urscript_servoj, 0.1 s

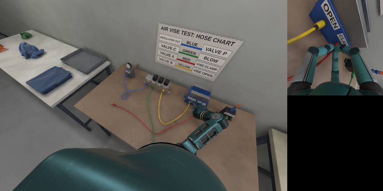R joints 26 24 86 44 -95 27, 633 -123 58, 82 0 -57, 29 -86 41, 4, tips 0 -13 153, 5 3 150, -10 6 152. Torso joints 684. Base. Camera 90 37 711, 52 30 -80, 51 -86 0
servoj([0.4452, 0.4186, 1.4991, 0.7702, -1.6623, 0.4760])
rq_move(249)
set_thumb([0.000, -0.013, 0.153])
set_index([0.005, 0.003, 0.150])
set_middle([-0.010, 0.006, 0.152])
set_torso([0.684])
set_base([0.000, 0.000, 0.0000])

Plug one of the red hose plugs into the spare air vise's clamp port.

servoj([0.4377, 0.4456, 1.4504, 0.7695, -1.6341, 0.4572])
rq_move(255)
set_thumb([0.000, -0.009, 0.151])
set_index([0.004, 0.002, 0.150])
set_middle([-0.005, 0.003, 0.150])
set_base([0.000, 0.000, 0.0007])
